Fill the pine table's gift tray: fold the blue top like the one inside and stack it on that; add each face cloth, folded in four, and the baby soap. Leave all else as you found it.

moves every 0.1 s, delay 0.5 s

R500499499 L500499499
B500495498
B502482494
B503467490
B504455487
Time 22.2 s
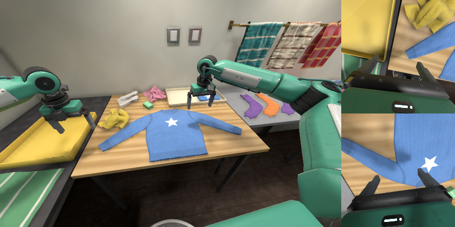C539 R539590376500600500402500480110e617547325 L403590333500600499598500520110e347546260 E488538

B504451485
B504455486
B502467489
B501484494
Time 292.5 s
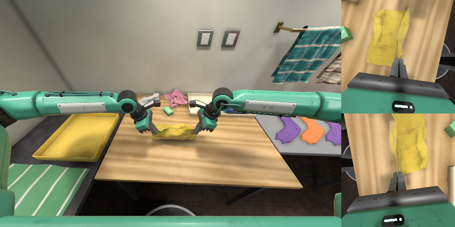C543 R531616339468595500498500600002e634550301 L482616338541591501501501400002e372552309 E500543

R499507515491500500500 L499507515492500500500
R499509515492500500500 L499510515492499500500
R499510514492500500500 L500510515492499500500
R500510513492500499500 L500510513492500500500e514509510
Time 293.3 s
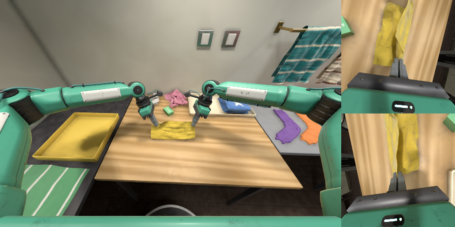C543 R530619353469592475498525597002e623554311 L482620352538590477502475403002e382556316 E500543

R500515508496500500500 L500515508496500500500
R500516507496500499500 L500516507496500500500
R500514506496500499500 L500514506496500500500
R499511504496500500500 L500511504495500500500
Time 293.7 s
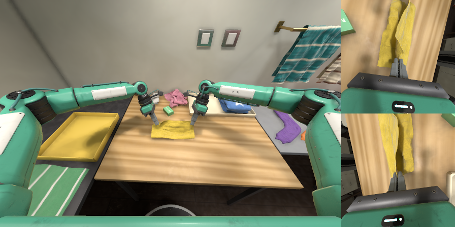C543 R530624358470589465498536593002e617558315 L481624357538587467502464407002e387559319 E500543

R500507503496500500500 L499507503496500500500
R500503501497500500500 L500504501498500500500
R500501499
hold
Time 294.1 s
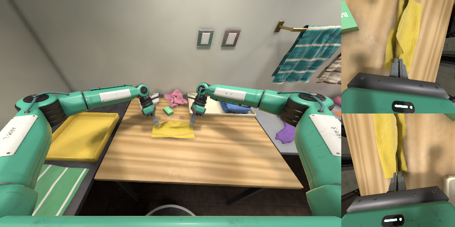C543 R530631362470586459498542591002e612562318 L481631361538584462501458409002e392565322 E500543

hold
hold
hold
R501499500
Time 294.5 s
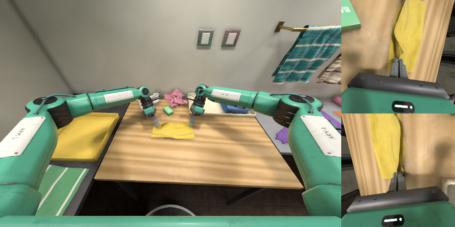C544 R530634363470584455498547588002e608565320 L481634362538582457501453411002e395568323 E500543

hold
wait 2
R500499499501500499510 L500498499501501501510
R500498499502499497512 L500498500501501503512
R500497500502498497500e494493503 L500498500502502504500
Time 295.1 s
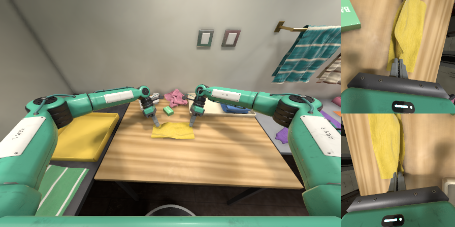C543 R531634364470584455498547588002e608565320 L481634363538582457501454411002e395568323 E500543

R500498500503498497500 L500498500503502504500
R500498502504499498500 L500499501504501503500
R499499503505500499500 L500499503504500501500
R500500506505500500500 L500499506505500500500e503496502
R500500508505500500503 L500499509505500500503
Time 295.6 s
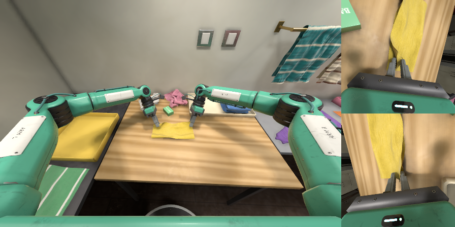C543 R531634364473586456499545589014e608565320 L481634363535584458502455411014e396567323 E500543

R500499511505500500500 L500499510505500500500
R499499512505500500500 L499500511505500500500
R499500511505500501500 L499500511505500500500
R500500510505500501500 L500500510505500500500
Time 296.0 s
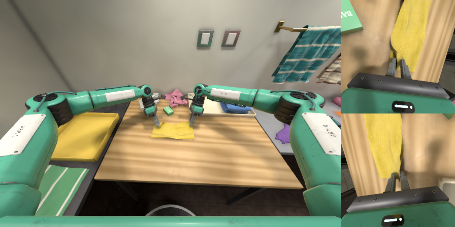C543 R530634365475589461499540592014e607562321 L481634364532587462502460408014e397565324 E500543

R500500508505500500500 L500499508506500501500
R500498506506500500505 L500498506506500501505
R500492503506500500500 L500492504505500500500
R500485502505500500504 L500485502505500500505
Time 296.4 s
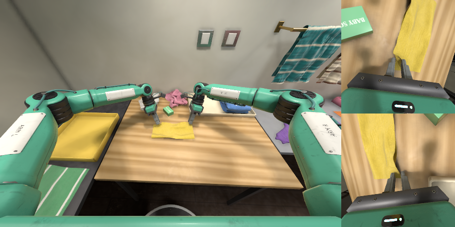C543 R530634370475591468498533594017e607562321 L481634369531590469502467406017e397564324 E500543

R499478501505500500500 L500478501506500500500e496485499
R500473501506500500504 L499474501506500500504
R500474501506500500500 L499474501505500500500
R500480499505501500503 L499479499505499501504
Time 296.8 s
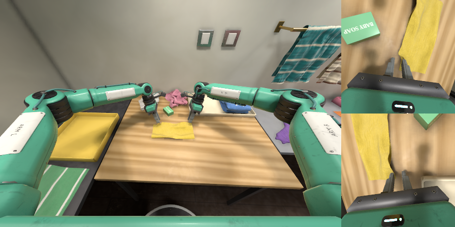C543 R531634374475594475498525597022e607561321 L481634373531592476502475403022e397563324 E500543

R506487495503506498500 L494487496503494503500
R513492491502512495504e509486494 L487492493501489506503
R518492487501515494500 L479493489500486507500
R523491484501515493503 L473490486500485507503e483484489
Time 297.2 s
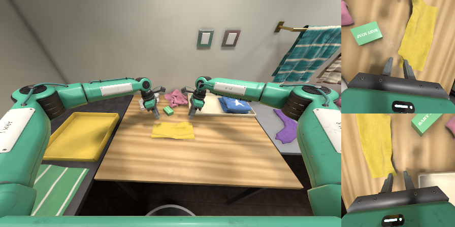C543 R530624375475595483498517599030e610556319 L481624374531594484502483401030e395557323 E500543

R528490481501514493500 L469490484500485508500e480483486
R530489480501514494503 L467489484501486508504e480484485
R531490479501515494500 L466489483500486508500e480487484
R530489480501515493504 L467489484500485508503e482487484
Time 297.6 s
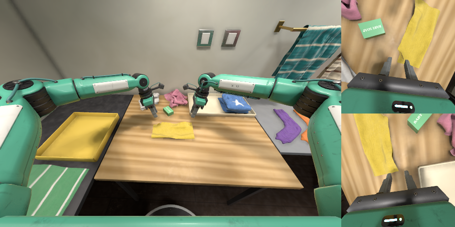C543 R534619372478597490511512599037e614550316 L477619372526596491514487402037e391552321 E500543

R527490481501515493500 L470491485500485508500e484488485
R524491484501515494503 L473491486500486507503e489488488
R519493487500514493500 L479493489500486507500e495490493
R513495490500513494500 L485495492500487507500
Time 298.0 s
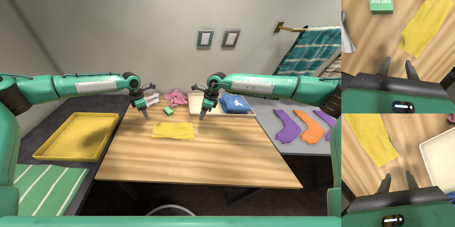C543 R546616365486599496534509594043e624544309 L463615366516599497537491407044e382545315 E500543

R507497495501508496500 L492497496500492505500
L497498499500497502500
L500499499
hold
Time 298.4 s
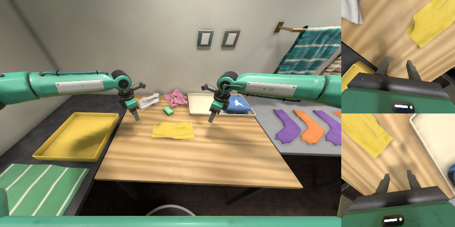C543 R558612358495600500555503584050e632539301 L451611360506600500557497418050e374539308 E500543

R498499499500501500500
R492501499500506500500
R484503499500512500500
R476505499500514500500
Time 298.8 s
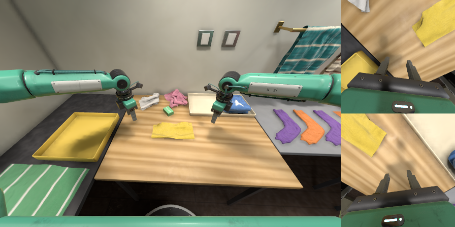C543 R560611356500600501563499578050e633538299 L448611359500600500566501425050e373536306 E500543

R471506499500514500503
R465507499500514500500
R461508500500515500500
R458509500500515500500
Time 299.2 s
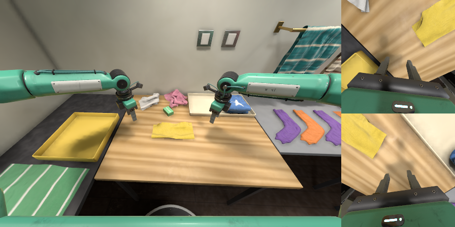C543 R558611356500600501568499574050e632537300 L448610359500600500565501424050e373536306 E500543

R457510499500514501500e465501523
R456511499500514501500e463501522
R457511499500514500500
R460512499500514500500
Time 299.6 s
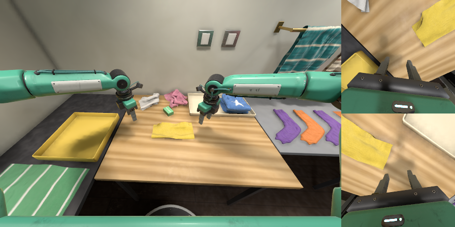C543 R544614356501600500582499557053e624537308 L448611359500600500565500424050e373536306 E500543

R463512500501514500503
R467512500501514500500
R472512499500514501500
R480512499500514501500
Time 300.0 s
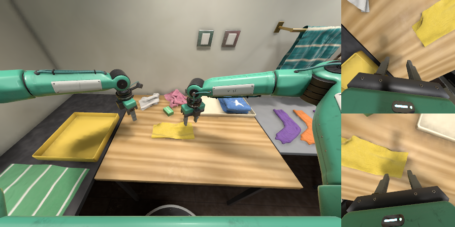C543 R525620356500600499593500538053e609538318 L448611359500600500565500424050e373536306 E500543

R486512499501513500500
R492513499501508500500
R496513499500503501500
R499513499
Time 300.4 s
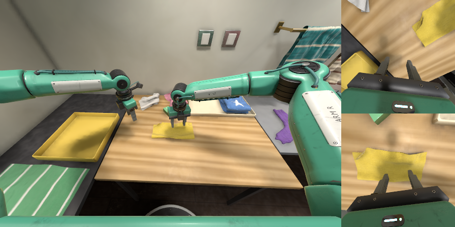C543 R511625356501600500598499520056e594540325 L448611359500600500565500424050e373536306 E500543

R500513499
R500511499
R500508499
R500506499e496501501
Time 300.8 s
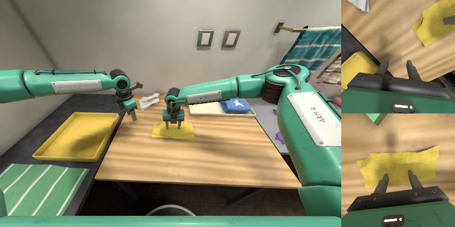C543 R504631356500600500600500501056e587544327 L448611359500600500565500424050e373536306 E500543

R501505499e496501501
Re498504501
R501503499500500500490
R501503499500500500490
